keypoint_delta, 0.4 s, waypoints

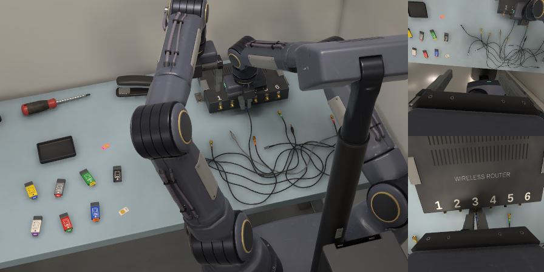R 99 1410 1355, 5 99 12, 97 -7 24, 7. L -43 1099 1102, 0 100 0, 97 0 24, 110. Camera 1446, -1 75 66, 100 1 0

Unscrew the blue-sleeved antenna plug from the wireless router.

R462511488580487520564476516 L500500500500500500500500500
